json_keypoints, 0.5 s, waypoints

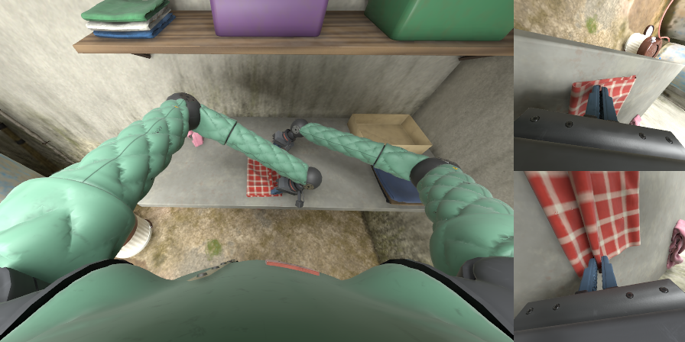R 780 -84 847, 7 59 -81, -1 81 59, 10. L 514 -85 846, 13 59 -80, -4 81 59, 3. Base. Head 0 55. Camera 138 -5 1570, 57 0 -82, 0 -100 0
{"right": {"points": [771.2, -155.0, 943.8, 780.0, -96.4, 838.3, 779.6, -72.5, 855.8]}, "left": {"points": [498.0, -155.3, 941.8, 513.2, -75.6, 852.8, 514.2, -94.2, 839.2]}, "base": [0.0, 0.0, 0.000], "head": [0.000, 0.960]}

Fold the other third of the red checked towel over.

{"right": {"points": [771.2, -155.2, 943.3, 780.0, -94.8, 839.2, 779.7, -74.5, 854.0]}, "left": {"points": [499.2, -154.4, 942.7, 514.4, -75.8, 852.7, 515.2, -92.0, 841.0]}, "base": [0.0, 0.1, 0.000], "head": [0.003, 0.959]}
